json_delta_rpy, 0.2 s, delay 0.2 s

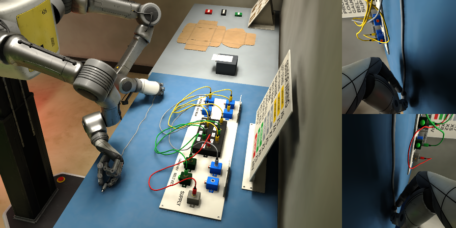R 474 -299 15, 0 -87 -50, 100 0 0, 6, tips 16 35 134, 17 66 135, 7 47 80, -11 43 71. L 477 345 16, 0 87 -50, -100 1 0, 8, tips 16 -34 134, 16 -68 136, 7 -47 80, -11 -43 71. Base. Camera 908 -1108 926, -20 80 -57, 97 24 1

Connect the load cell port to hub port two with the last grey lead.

{"right": {"position": {"x": 0.2, "y": -0.8, "z": -0.4}, "grip": 0.07}, "left": {"position": {"x": 0.6, "y": -0.1, "z": -1.2}}}
